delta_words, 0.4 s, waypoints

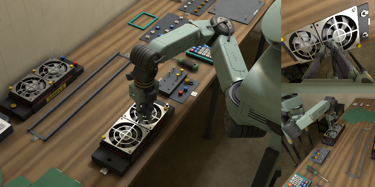R 14 927 883, -1 100 0, 80 1 60, 14. Base. Camera 1025, 0 68 73, 100 -1 0

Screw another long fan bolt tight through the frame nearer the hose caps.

R right 36 away 98 ccw 38 B500500500
